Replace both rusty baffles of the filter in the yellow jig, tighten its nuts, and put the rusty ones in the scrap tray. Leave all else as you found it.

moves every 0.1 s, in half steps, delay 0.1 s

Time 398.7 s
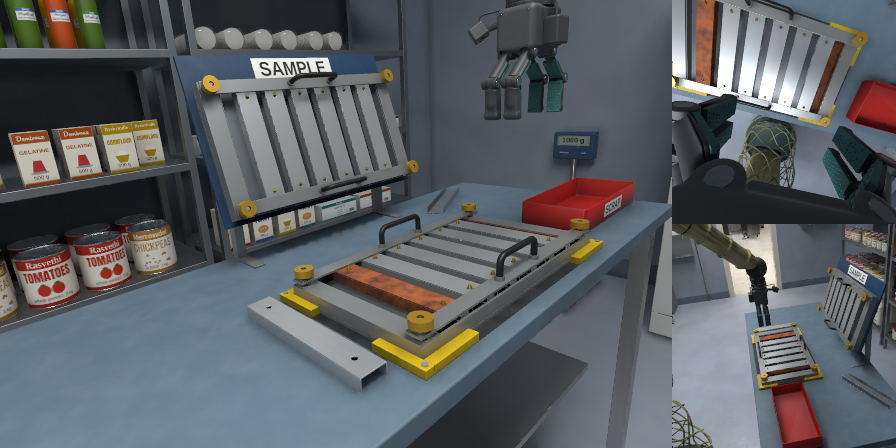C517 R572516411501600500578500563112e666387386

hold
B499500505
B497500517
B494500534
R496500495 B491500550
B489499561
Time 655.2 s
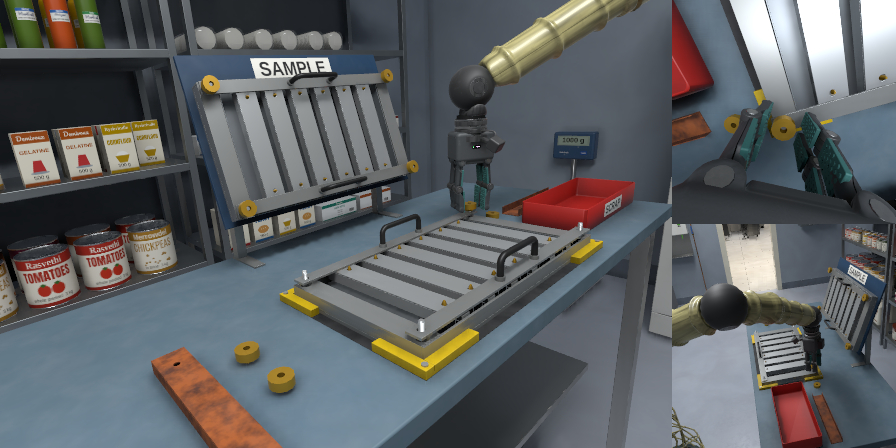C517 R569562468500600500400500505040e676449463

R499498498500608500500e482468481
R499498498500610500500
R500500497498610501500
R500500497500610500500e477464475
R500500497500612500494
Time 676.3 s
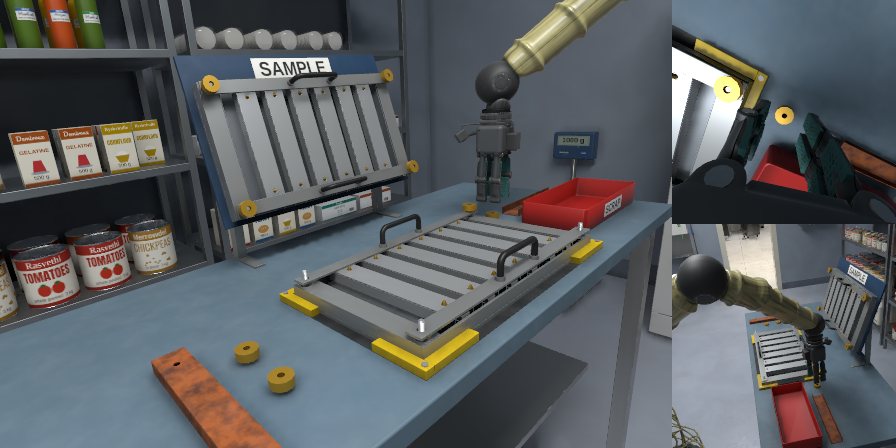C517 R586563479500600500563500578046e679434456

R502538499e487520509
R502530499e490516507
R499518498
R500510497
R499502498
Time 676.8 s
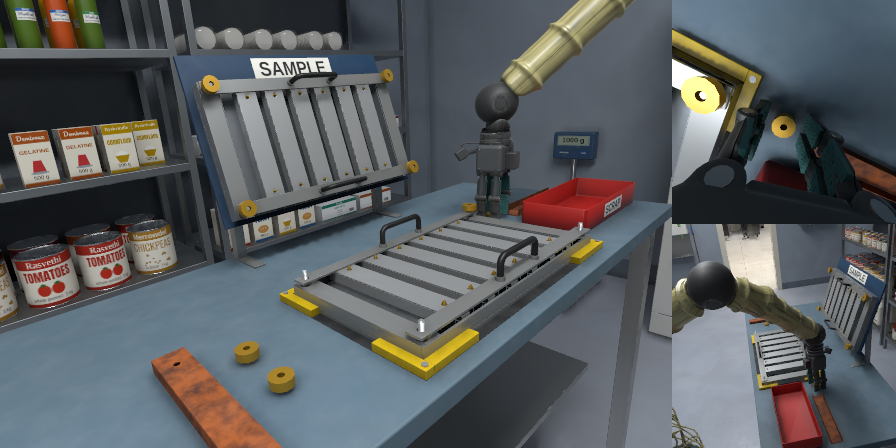C517 R586571479500600500563500578046e677437458

hold
hold
hold
R502500499500500500475
hold
hold
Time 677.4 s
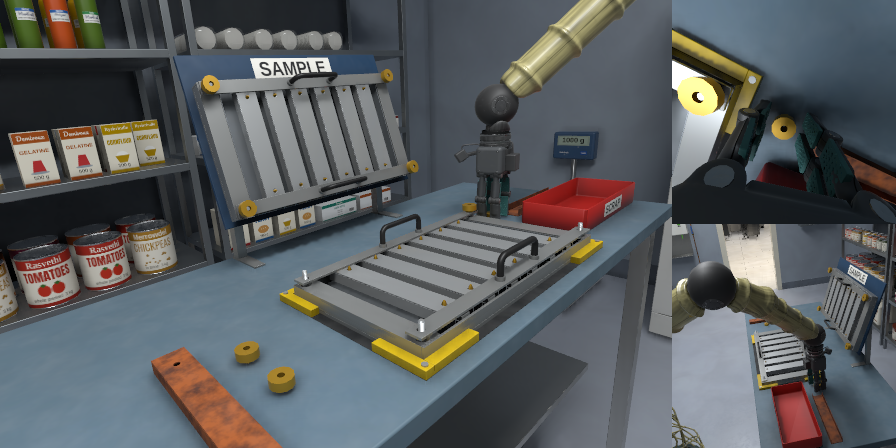C517 R586572479500600500563500578026e677437458

R499498498
hold
R499498498502500499495
R500496500
R499494498
R500488497
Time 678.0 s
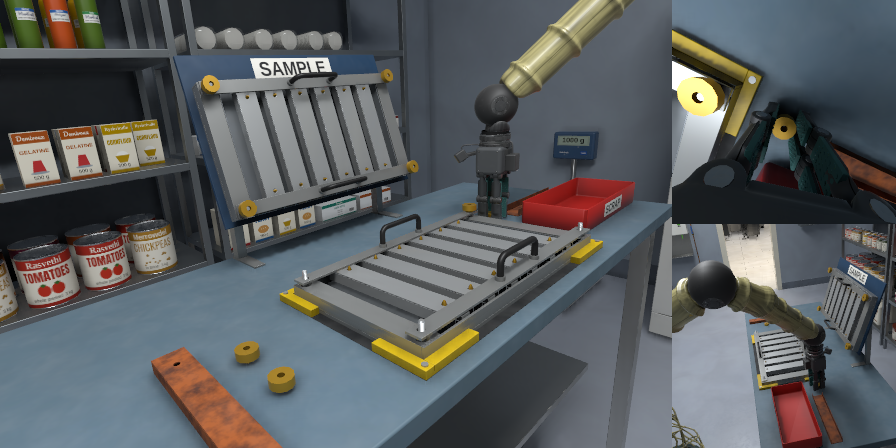C517 R586571479500600501563499578025e676437457

R502480499
R500472497500496500500
R503468493499492498500
R507460483499480498500e530490501
R511452467500460500500e546490502
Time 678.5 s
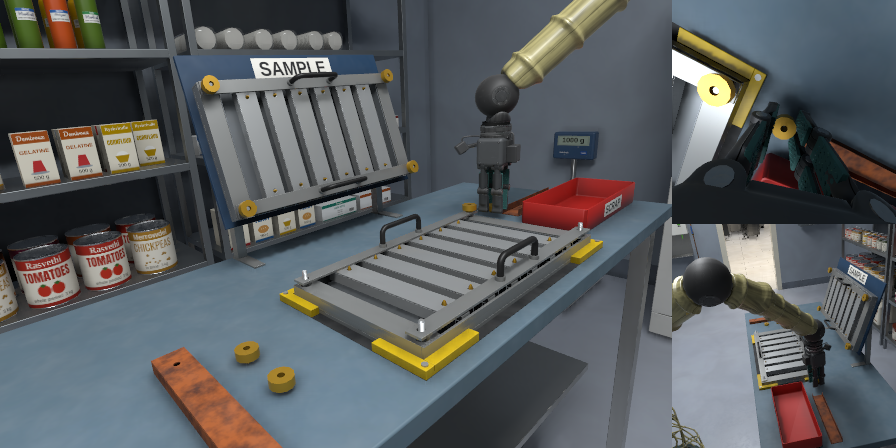C517 R586565478500600500559500580025e681434456

R520452449500438500500e554490500
R525456432500416500500e561494503
R527464421500402500500e562502507
R529478417499396498500e554512510
R534490417499394498500e548518512
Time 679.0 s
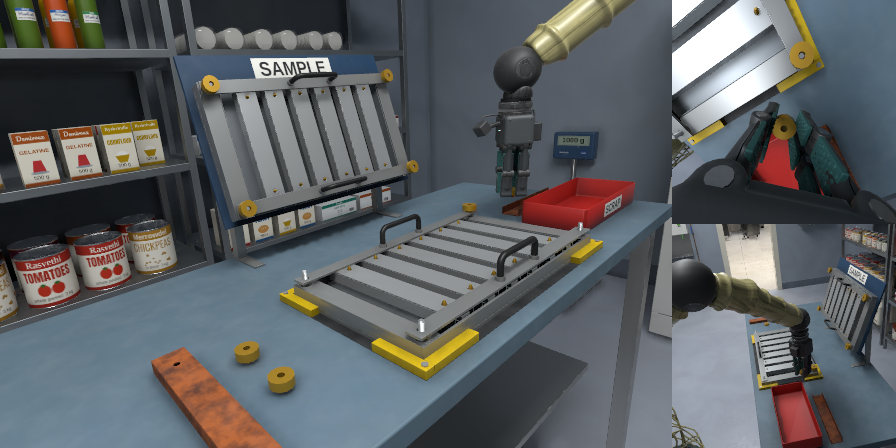C517 R593554462500600501493499600025e696433458

R532494418499394498500e544520513
R531494416499394498500e538522512
R530494415500396500500e533522511
R531496416500396500500e529520509
R532496418499394498500e521518509
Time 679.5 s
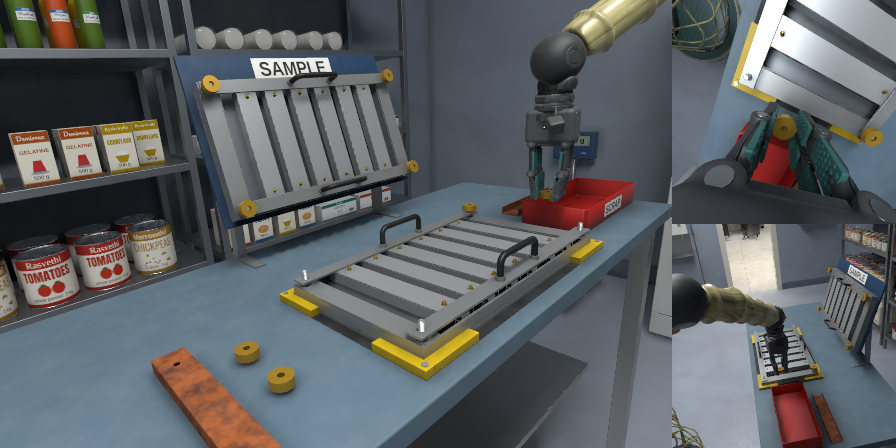C517 R601552440500600501413499549025e706438460

R529500425499404498500e513516508
R524506434499418498500e506514508
R518514450500438500500
R511520470500462500500
R505518486498482501500
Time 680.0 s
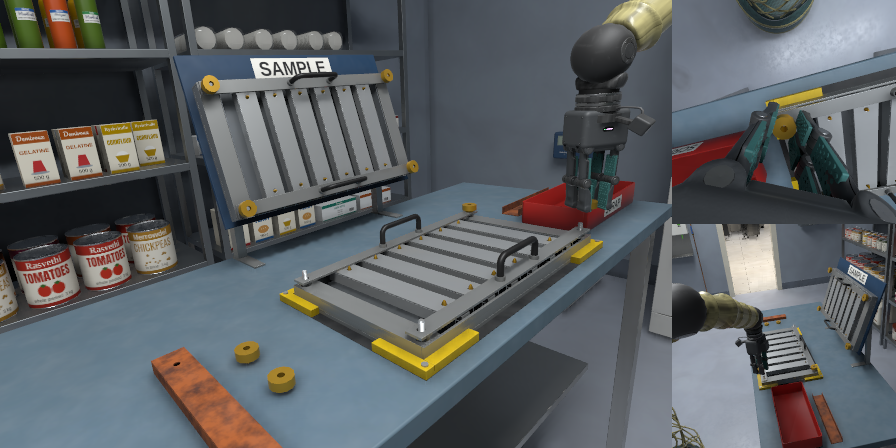C517 R608554423500600501403500477025e707441462

R501514494
R500510497
hold
hold
hold
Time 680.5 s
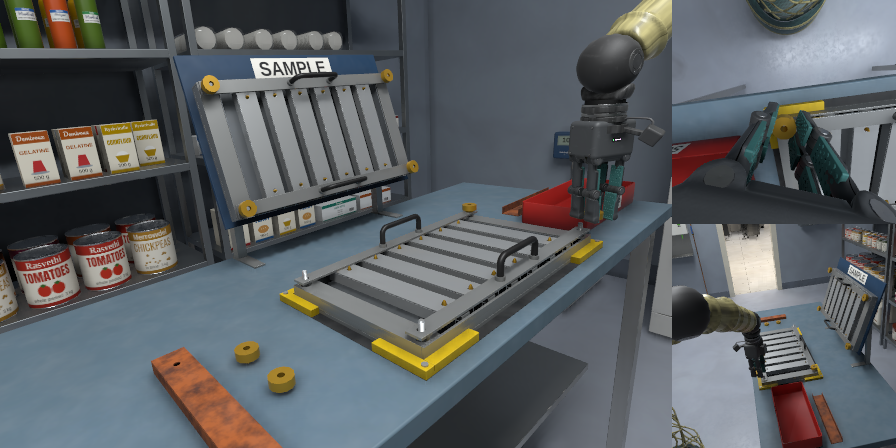C517 R608557422500600500404500472025e706442462

hold
R498498501
R496500505
R494500509
R494502509
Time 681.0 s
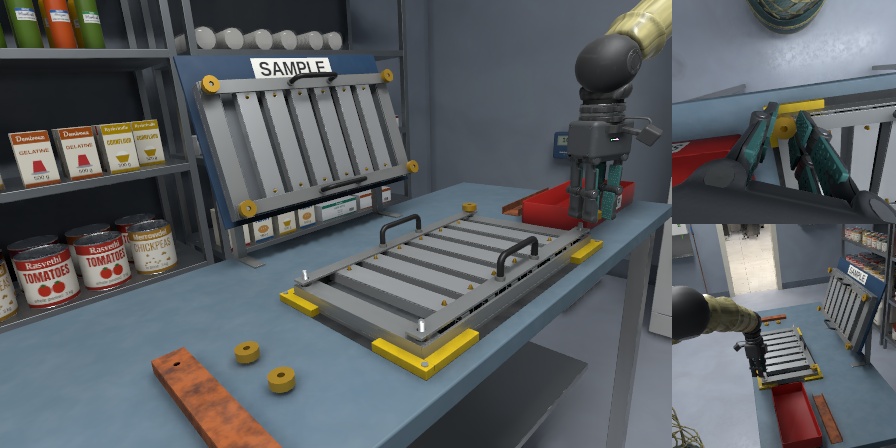C517 R607557423500600500404500472025e706442463

R494502509502500499500
R494500509
R494500509
R494500509
R496504505
